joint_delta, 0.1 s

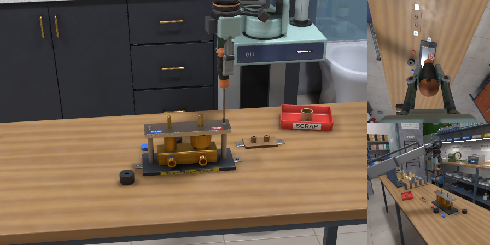R joints 19 109 207 207 0 -109 61, 832 -265 272, 0 0 -100, 98 18 0, 30. Torso joints 503. Base. Camera 2130 -461 798, -89 6 -46, 8 100 -2

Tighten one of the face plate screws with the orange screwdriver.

R501499500500502500860491 B500500500
